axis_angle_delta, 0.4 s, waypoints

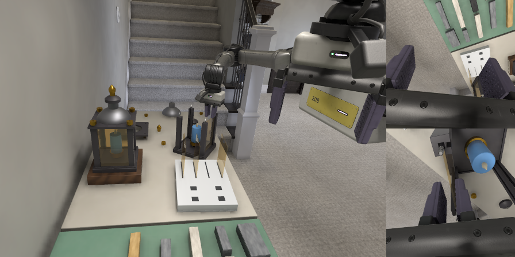R 381 -314 200, 0 0 -100, 77 -64 0, 17. L 498 382 483, 0 0 -100, 77 -64 0, 94. Base. Camera 741 629 603, -26 -86 -43, -96 26 7

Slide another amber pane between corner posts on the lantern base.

right position: 4.5 6.7 3.4; rotation: 0.00 0.00 1.00 13.0; gripper: 2.8
left position: 0.0 0.0 0.0; rotation: 0.67 0.01 -0.74 0.3
base: 0.0 0.0 0.0
